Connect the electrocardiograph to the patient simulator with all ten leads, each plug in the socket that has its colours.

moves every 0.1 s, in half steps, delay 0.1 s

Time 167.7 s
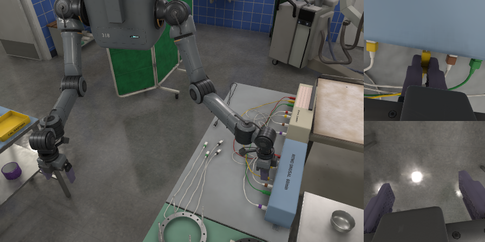C540 R370725432500600500402500519094e371672523 L580737437513599494458500409011e517674509

hold
L507500499
L513500496
L516498493
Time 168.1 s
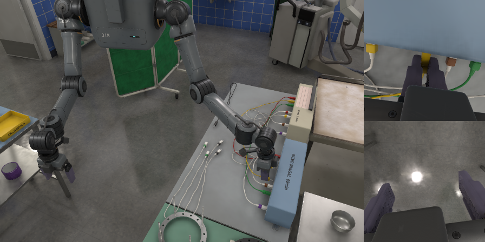C540 R370725432500600500402500519094e371672523 L581737437513599494458500409011e518673508

L513498493
L514498494
L517498492499500499500
L518496490
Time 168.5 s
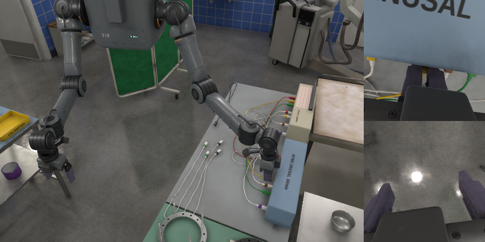C540 R369725432500600500402500519094e371672523 L583737436512599494458500409011e520671506

L518496490499500496500
L523496489497500494500
L523494489
L521494490
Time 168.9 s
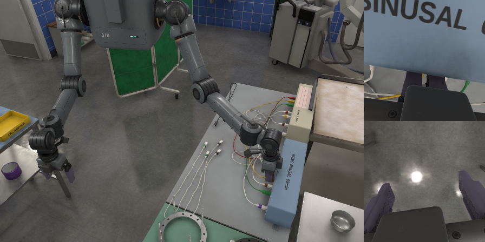C540 R369725433500600500402500519094e371672523 L584737435512599495458500409011e521670504

hold
L510496496497500497500
L499500501499500499500
L496500501500500500500
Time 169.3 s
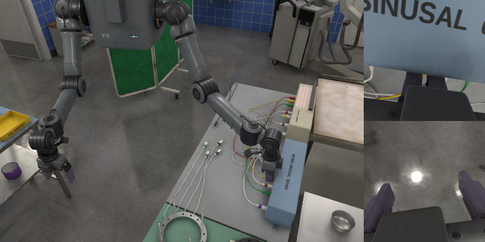C540 R370725432500600500402500519094e371672523 L584737435512599494458500409011e520671505

hold
hold
L497500503500500500510
L497500503500500500507
hold
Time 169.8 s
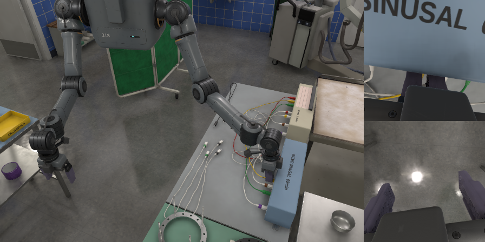C540 R370725432500600500402500519094e371672523 L584737435513599494458500409011e520671505

hold
hold
hold
L497490500
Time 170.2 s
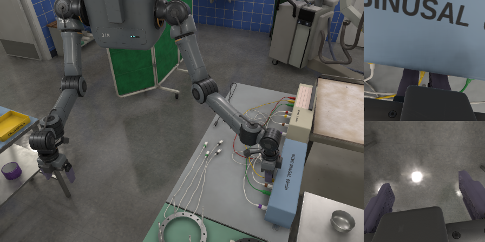C540 R370725432500600500402500519094e371672523 L584737435512599494458500409018e520671506

L493472504
L489462517500506500500
L487464535500516500500
L487476552501526501500
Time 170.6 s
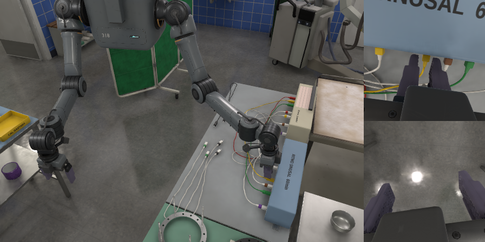C540 R370725432500600500402500519094e371672523 L581730439512599493453500412018e519675512

L490490564501532501500
L492500569500536500500
L494502571500536500500
L492500569500536500500
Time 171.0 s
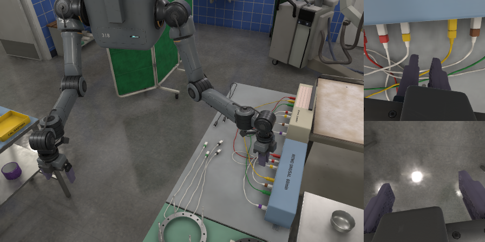C540 R370725432500600500402500519094e371672523 L579729454510599491431500427018e514681524

L494500568500538500500
L492502569500538500500
L492502569500536500500
L492500569501536501500
